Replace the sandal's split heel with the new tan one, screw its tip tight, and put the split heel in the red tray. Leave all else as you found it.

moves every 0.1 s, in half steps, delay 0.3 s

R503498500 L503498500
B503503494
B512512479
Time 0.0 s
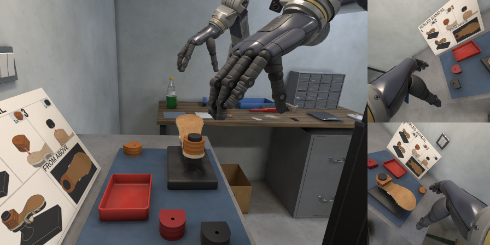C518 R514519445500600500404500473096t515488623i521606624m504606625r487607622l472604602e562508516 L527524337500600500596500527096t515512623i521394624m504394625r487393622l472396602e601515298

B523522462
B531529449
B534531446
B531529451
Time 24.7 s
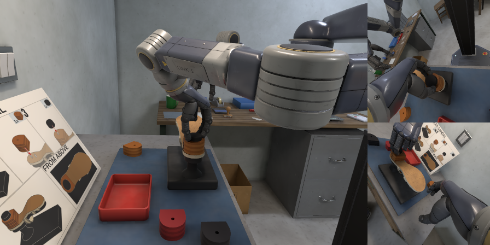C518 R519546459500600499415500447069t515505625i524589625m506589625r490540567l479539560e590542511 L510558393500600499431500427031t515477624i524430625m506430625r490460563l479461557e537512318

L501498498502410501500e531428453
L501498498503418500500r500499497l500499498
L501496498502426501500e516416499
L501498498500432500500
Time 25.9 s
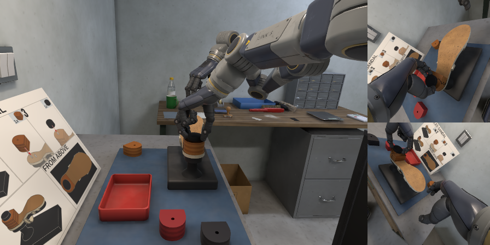C518 R519546459500600500415500447069t515505625i524589625m506589625r490540567l479539560e590542511 L510557393500600500594500467031t515476624i524430625m506431625r490458556l478458551e542493309

L502498497497390500500e481496607
L502498497498390499500e493482603
L502498497498388499500e507464598
L502498497500388500500e514464591
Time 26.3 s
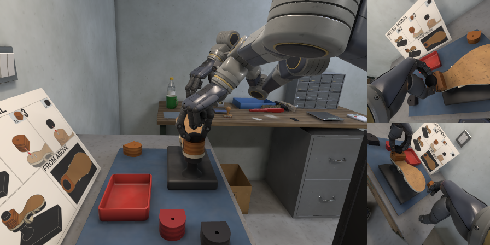C518 R520546459500600500415500447069t515505625i524589625m506589625r490540567l479539560e590542511 L510557393500600500588500547031t515477624i524431625m506431625r490458556l478458551e536492331

L502498497500390500500e516476575
L502496497500404500500e511492557
L502496497500446500500
hold
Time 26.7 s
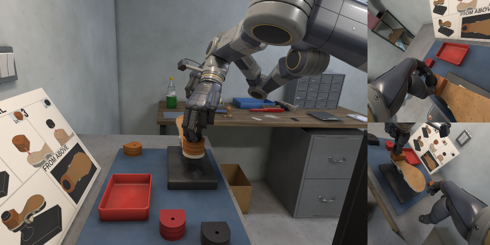C518 R519547459500600500415500447069t515505625i524589625m506589625r490540567l479539560e590542511 L510558393500600500534500594030t515477624i524431625m506431625r490458556l478458551e537486347

hold
hold
Lt501490498i500504499m500504498
L502498497500502500500t500498500i500501500m500501500
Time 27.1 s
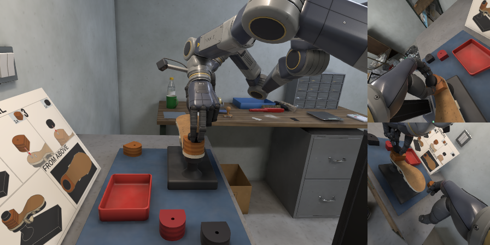C518 R519547459500600500415500447069t515505625i524589625m506589625r490540567l479539560e590542511 L510557393500600500490500599031t515477624i524431625m506431625r490458556l478458551e539485354

L502498497500504500500t500501500i500499500m500499500
L502498497500512500500t500502500i500497500m500498500
L503498500502550501500t500503500i500496500m500496500
L503498500502588501500t500504500i500496500m500495500r500500501l500500501e509462467
L504500498500606500500t500503500i500497500r500500503l500501504e507466449
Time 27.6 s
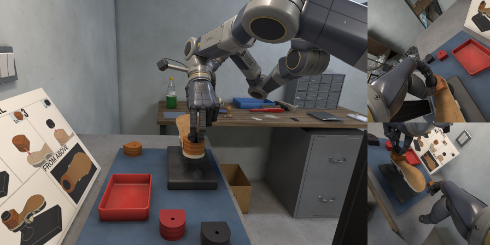C518 R519546459500600500415500447069t515505625i524589625m506589625r490540567l479539560e590542511 L510557393500600500492500600034t515479625i524430625m506430625r490458556l478458551e539485354

L503500495500610500500t500501500i500498500r500501503l501503504
L502500497500610500500r500502507l500501504e495508411
L501498498500608500500i500499500m501499500e493530395
L501498498502608501500r500500504l500500502e502536386
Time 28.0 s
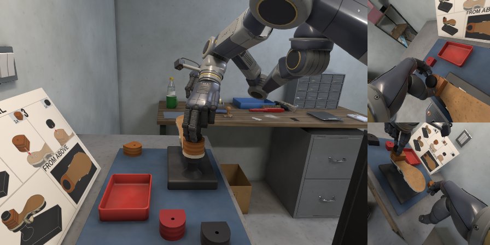C518 R520546459500600499415500447069t515505625i524589625m506589625r490540567l479539560e590542511 L510557393500600500555500583042t514483625i524426625m506425625r490458558l478459553e540478342

L504498498502608501500r500500502
L504500498500606500500r500500502l500500502
L504500498500604500500l500500502
L501498498503592500500
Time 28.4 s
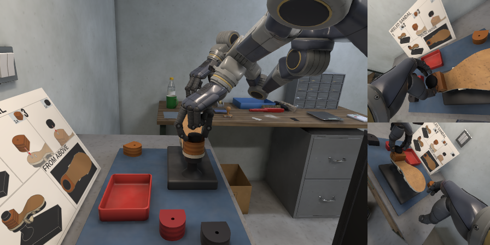C518 R519546459500600500415500447069t515505625i524589625m506589625r490540567l479539560e590542511 L510557393500600500599500515043t514482625i524425625m507424625r490459564l478460556e541484318

L501500498503578500500e525526444
L500500497501572498500l501500501
L498500499501572498500
L500498500503572500500
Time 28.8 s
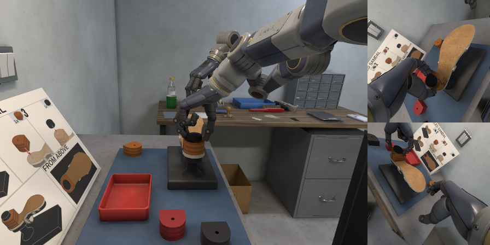C518 R520546459500600500415500447069t515505625i524589625m506589625r490540567l479539560e590542511 L511557393500600499587500451043t514482625i524424625m507424625r490460566l478460558e546488304

L501500498502572501500l500501501e496554492
L502500497500576500500
L501498498500584500500
L503500500500592500500e469552547
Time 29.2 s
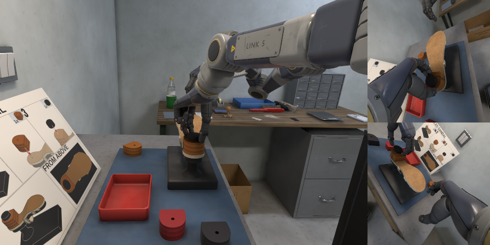C518 R519546459500600500415500447069t515505625i524589625m506589625r490540567l479539560e590542511 L510557393500600500542500409043t514482625i524424625m507424625r490460566l479460559e548500296

L503500500500600500500
L503500500499606502500e457514589
L503500500499610502500
L501498498500594500500t501494500i500504500m500505500e470492599
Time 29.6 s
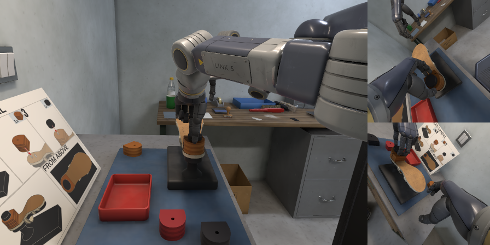C518 R519546459500600500415500447069t515505625i524589625m506589625r490540567l479539560e590542511 L510557393500600500488500401043t514482625i524424625m507424625r490460566l479461560e544510302

L503498500500550500500
Li500504500m500505500
L503500495499498502500t500500499i500504500m500505500
Li500504501m500505500
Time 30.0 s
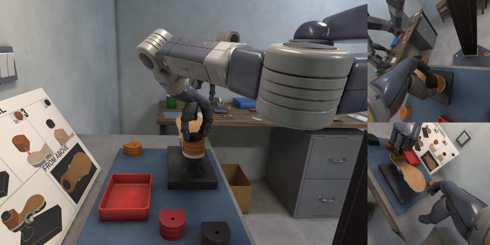C518 R519546459500600500415500447069t515505625i524589625m506589625r490540567l479539560e591541510 L510557394501600501420501440038t515480625i524426625m507426625r490460566l479461560e535511323

L501498498499496502500i500504501m500501500
L501500498499480502500t500495500i499501500m500503499l500500499
L501500496500438500500t501489499i499502499m499505498r500500498l501500498e517504438
L501500496500404500500t501484497i499505498m499507497r500500497l501500497
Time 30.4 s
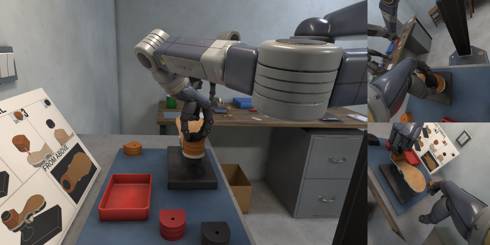C518 R520546459500600500415500447069t515505625i524589625m506589625r490540567l479539560e591541510 L510557393500600501420501441034t515479624i524430626m507430626r490460566l479461560e536511323

L503498495500392500500t502486497i499506498r500500497
L502496497502394501500t502486497i499508498m500509498r500500497l501500497e542476420
L503496500502402501500i499509498r500500497e535444439
L503496500502412501500r500500497l501500497e528420464
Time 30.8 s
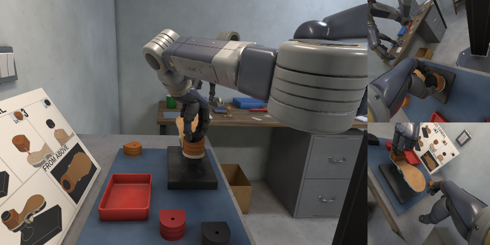C518 R519546459500600500415500447069t515505625i524589625m506589625r490540567l479539560e590542511 L510558393500600499459499409030t514476624i524430626m506431625r490460564l479461558e541511306

L504496498503420500500r500500497
L504496498503428500500t503486497m500508497l500500498
L503496500502432501500r500499497l500499498
L504496498499432502500e500442527
